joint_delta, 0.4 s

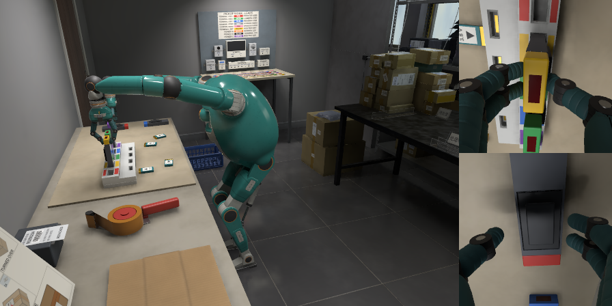R joints 104 61 -66 49 -91 95 -81, 653 -385 68, 1 0 -100, 3 -100 0, 66, tips 0 -42 145, 12 41 147, -12 41 147. L joints 131 56 -104 48 -63 94 17, 644 292 172, -4 1 -100, 100 0 -4, 14, tips 0 16 145, 12 -16 146, -12 -16 146. Torso joints 398. Base. Camera 489 1697 637, -24 -89 -38, -96 28 -3

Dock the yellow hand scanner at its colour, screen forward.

R500499500497500499498501t500500500i500500500m500500500 L498501501502500497500486t500478489i500519492m500517492 B500500500
